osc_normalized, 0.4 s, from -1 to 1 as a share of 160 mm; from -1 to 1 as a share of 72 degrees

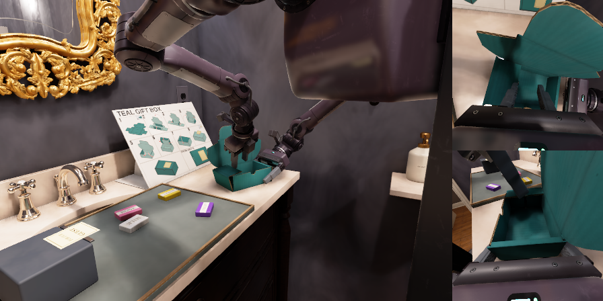R 558 -111 15, -7 87 -49, 100 8 0, 106. L 545 -34 85, 48 -19 -85, 19 -93 32, 40. Base. Camera -221 409 344, 86 -44 -24, -46 -89 -3

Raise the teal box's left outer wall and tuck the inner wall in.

[0.000, 0.000, 0.000, 0.000, 0.000, 0.000, -0.90, -0.071, 0.171, 0.225, -0.372, 0.157, 0.471, 0.26, 0.000, 0.000, 0.000]
